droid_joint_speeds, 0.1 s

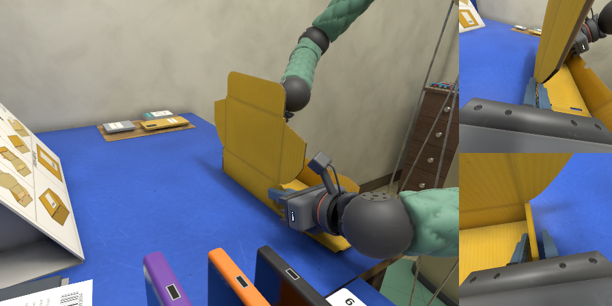R joints 22 37 -60 102 0 -59 51, 706 -151 826, 67 3 -74, 22 -96 15, 27. L joints 14 24 -33 81 105 -52 90, 714 57 843, 20 -94 -27, -98 -21 -1, 2. Torso joints 945. Base. Camera 980 496 1145, -32 -86 -40, -94 34 3

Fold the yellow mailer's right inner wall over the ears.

[-0.02, 0.07, 0.09, 0.15, 0.30, 0.15, 0.05, 0.82, -0.01, 0.01, 0.00, 0.02, 0.00, 0.00, 0.00, 1.00, 0.000, 0.000, 0.000, 0.00]
